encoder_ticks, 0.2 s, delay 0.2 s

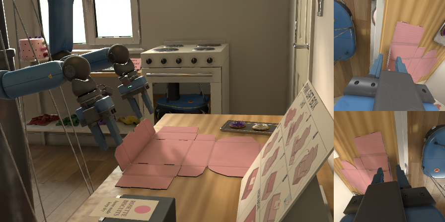R joints 0 -20 122 0 -80 89, 393 -216 82, 37 0 -93, -93 -1 -37, 37. L joints -23 -17 120 -9 -83 114, 390 118 82, 38 0 -93, 93 1 38, 38. Torso joints 709. Base. Camera 807 -1195 435, -24 94 -25, 97 24 -4
2052,1823,3435,2052,1134,3062,37,1781,1854,3411,1948,1109,3342,38,709,0,0,2048

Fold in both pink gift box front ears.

2058,1844,3358,2057,1190,3056,0,1794,1875,3333,1953,1163,3338,0,709,0,0,2048
